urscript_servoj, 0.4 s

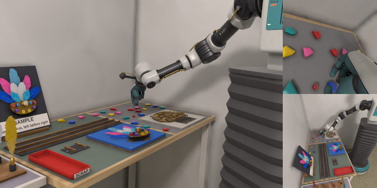R joints -18 58 73 22 -65 101, 238 -721 63, 0 0 -100, -14 -99 0, 9, tips 18 30 107, 18 64 108, 6 44 74, -10 40 66, -21 39 60. Torso joints 452. Base. Camera 768 647 391, -38 -91 -18, -93 38 4
servoj([-0.3081, 1.0121, 1.2731, 0.3915, -1.1310, 1.7565])
rq_move(231)
set_thumb([0.018, 0.030, 0.107])
set_index([0.018, 0.064, 0.108])
set_middle([0.006, 0.044, 0.074])
set_ring([-0.010, 0.040, 0.066])
set_little([-0.021, 0.039, 0.060])
set_torso([0.452])
set_base([0.000, 0.000, 0.0000])

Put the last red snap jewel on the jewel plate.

servoj([-0.1356, 0.8537, 1.0551, 0.2442, -1.0428, 1.6464])
set_thumb([0.018, 0.029, 0.106])
set_little([-0.022, 0.040, 0.060])
set_base([0.000, 0.000, -0.0005])
